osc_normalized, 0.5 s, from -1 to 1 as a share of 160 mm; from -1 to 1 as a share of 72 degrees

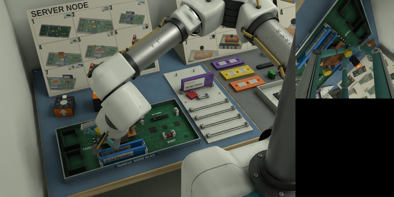R 456 181 903, 57 15 -81, 78 22 59, 17, tips 0 -6 198, 18 10 199, -16 9 199. Camera -167 242 1575, 71 -23 -66, -33 -94 -2

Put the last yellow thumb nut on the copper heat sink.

[0.005, 0.001, -0.007, 0.000, 0.000, 0.000, 0.80, -0.006, -0.032, 0.006, 0.120, 0.033, 0.038, -0.112, 0.027, 0.037]
